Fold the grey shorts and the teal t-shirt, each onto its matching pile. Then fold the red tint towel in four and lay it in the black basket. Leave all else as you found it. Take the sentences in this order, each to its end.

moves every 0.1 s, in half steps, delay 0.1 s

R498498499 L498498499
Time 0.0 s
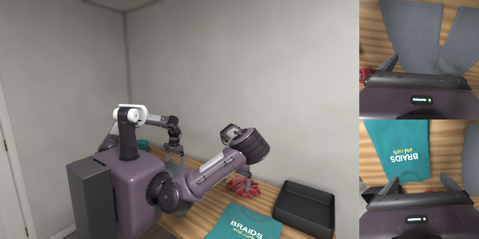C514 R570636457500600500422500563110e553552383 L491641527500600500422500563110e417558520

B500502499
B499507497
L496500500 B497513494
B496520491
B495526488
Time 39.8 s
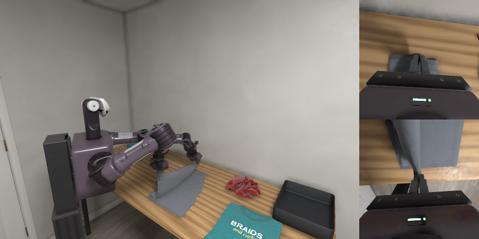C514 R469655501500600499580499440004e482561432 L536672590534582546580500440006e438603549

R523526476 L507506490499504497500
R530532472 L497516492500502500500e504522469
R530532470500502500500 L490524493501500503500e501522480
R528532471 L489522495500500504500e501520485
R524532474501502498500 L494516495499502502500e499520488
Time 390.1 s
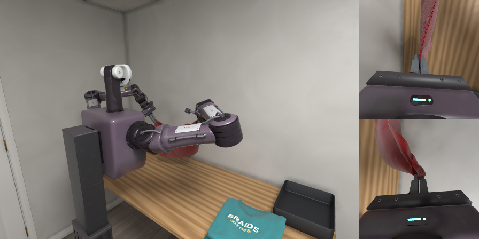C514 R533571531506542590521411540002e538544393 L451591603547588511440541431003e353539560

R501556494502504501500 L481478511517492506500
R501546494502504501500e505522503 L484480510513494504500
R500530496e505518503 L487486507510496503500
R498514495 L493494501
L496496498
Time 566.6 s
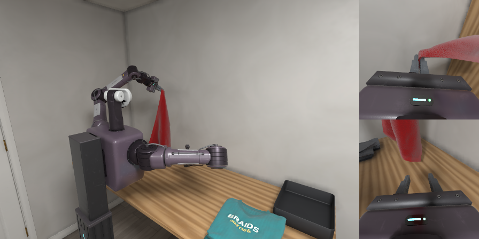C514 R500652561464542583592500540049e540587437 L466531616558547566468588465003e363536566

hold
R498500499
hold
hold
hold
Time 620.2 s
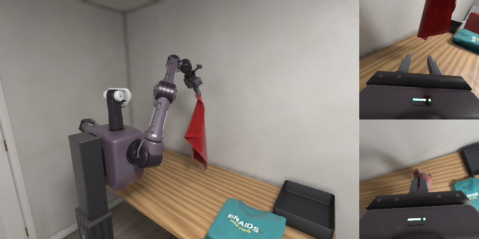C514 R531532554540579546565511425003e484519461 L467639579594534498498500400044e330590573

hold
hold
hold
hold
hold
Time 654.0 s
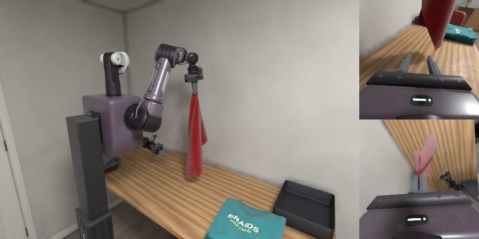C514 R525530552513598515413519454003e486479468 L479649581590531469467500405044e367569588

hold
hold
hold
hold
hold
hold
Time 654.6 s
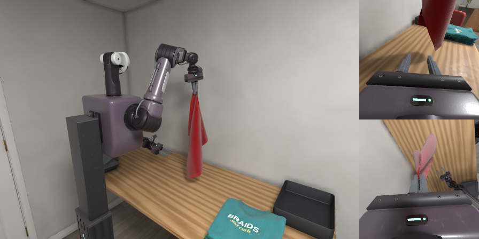C514 R525530552513598515413519454003e486479468 L479649581590531469467500405044e367569588

hold
hold
hold
hold
hold
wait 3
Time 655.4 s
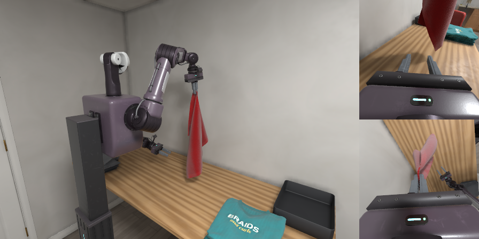C514 R525530552513598515413519454003e486479468 L479649581590531469467500405044e367569588

hold
hold
hold
hold
hold
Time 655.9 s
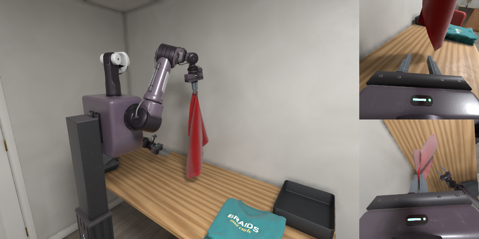C514 R525530552513598515413519454003e486479468 L479649581590531469467500405044e367569588

hold
hold
hold
hold
hold
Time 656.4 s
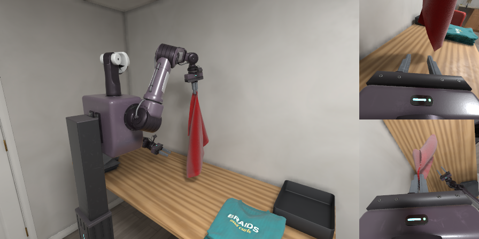C514 R525530552513598515413519454003e486479468 L479649581590531469467500405044e367569588

hold
hold
R500498496500496500500
R498498495500492500500
R497500492501486498500
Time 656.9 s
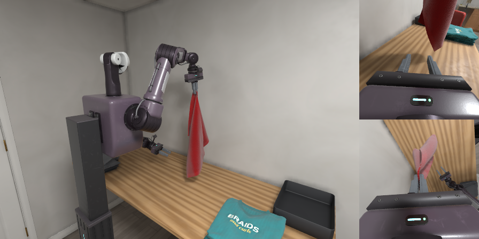C514 R525530552513598515414519452003e486479468 L479649581590531469467500405044e367569588

R497500492501482498500e512506499
R497498492500482500500
R499498493500482500500
R496498494500482500500
R496498491500482500500
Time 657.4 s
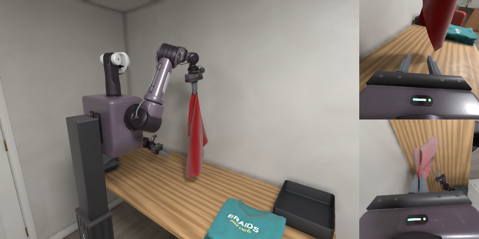C514 R525530551511598518423519439003e488479465 L479649581590531469467500405044e367569588

R497498492500482500500
R497500492500482500500e513506504
R497500492500482500500
R499500493500482500500
R497500492500482500500
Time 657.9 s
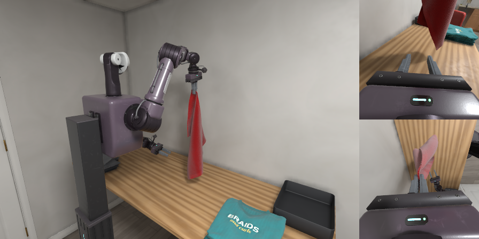C514 R524530550507598519435519427003e490479463 L479649581590531469467500405044e367569588

R496498491500482500500e513506504
R496498494500482500500e514508507
R498500495500482500500
R497500492500482500500
R496498491500482500500
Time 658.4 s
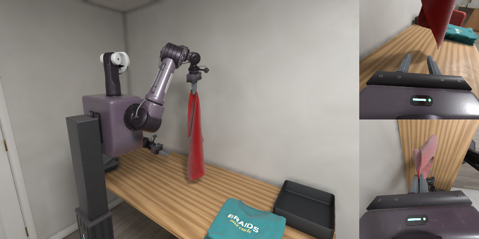C514 R523530549504598520448519417003e492480462 L479649581590531469467500405044e367569588

R497498492500482500500
R497498492500482500500
R497498492500482500500
R496498494500482500500
R496500494502482501500e509508509
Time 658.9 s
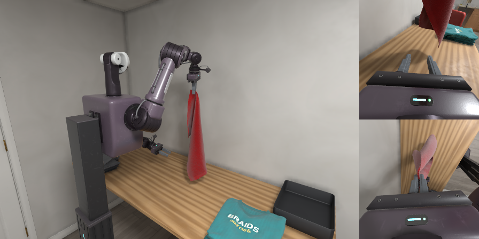C514 R523530548501598520463519409003e492479461 L479649581590531469467500405044e367569588

R497500492502482501500
R499498493500482500500
R497498492500482500500
R495498493500482500500
R497498492500482500500e504502509
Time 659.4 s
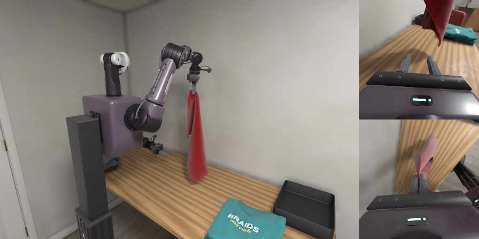C514 R522530548497598520477519404003e493480460 L479649581590531469467500405044e367569588

R497500492500482500500
R497500492500482500500
R497500492500482500500
R496498494501482498500
R496498494501482498500e503506513
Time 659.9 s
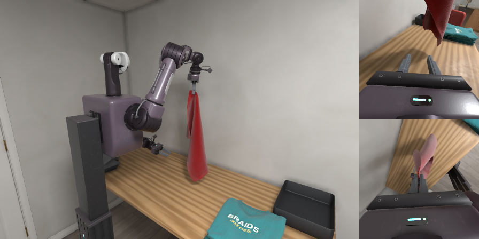C514 R521530547493598519495519402003e493480460 L479649581590531469467500405044e367569588

R496498491500482500500
R497500492499482502500
R498500495500482500500
R496498494500482500500
R496498491500484500500
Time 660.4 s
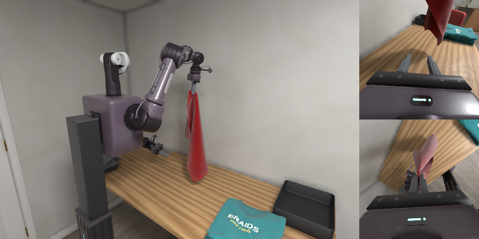C514 R520530546490598518512519403003e493480461 L479649581590531469467500405044e367569588

R497498492503482499500
R497500492502482501500
R497500492500482500500
R498500495500482500500e496504521
R496498494500482500500
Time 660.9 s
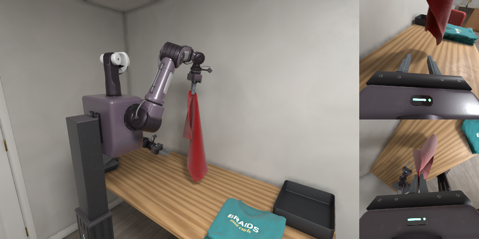C514 R520530545487598516527519406003e492479460 L479649580590531469467500405044e367569588

R496498494500482500500e499508524
R497498492501482498500e501512538
R497500492500482500500e499516547
R496502494500486500500e496512538
R496502496500490500500
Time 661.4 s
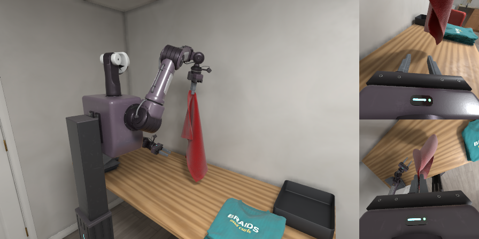C514 R519530544485598514542519411003e492481467 L479649581590531469467500405044e367569588

R496502494500494500500
hold
hold
hold
hold
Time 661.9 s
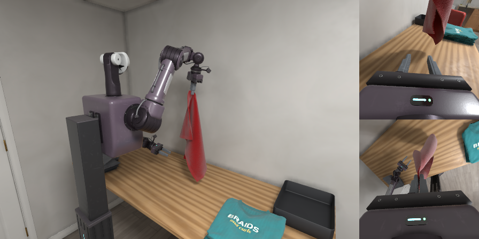C514 R519530544484598514546519413003e491482468 L479649580590531469467500405044e367569588

hold
hold
hold
hold
hold
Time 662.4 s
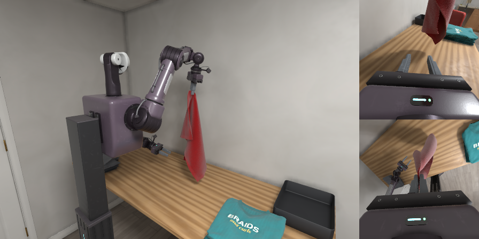C514 R519531544484598513546519413003e491482468 L479649581590531469467500405044e367569588

hold
hold
hold
hold
hold
